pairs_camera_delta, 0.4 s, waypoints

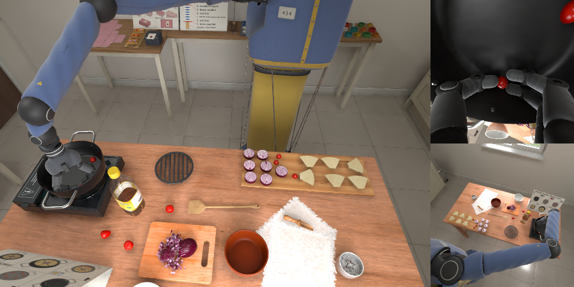R -525 167 978, 13 76 64, 79 -47 39, 14, tips 0 -19 159, 15 17 159, -15 18 160. Base. Camera 970, -3 -64 -77

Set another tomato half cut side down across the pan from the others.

position x=+1 y=+8 z=+8 rotation rx=-0.3 ry=+0.0 rz=+0.0 grip=-4 thumb thumb_x=+0 thumb_y=+1 thumb_z=-1 index index_x=+0 index_y=+1 index_z=+0 middle middle_x=+0 middle_y=-3 middle_z=-1 | base forward=+0 left=+0 turn_left=+0.0
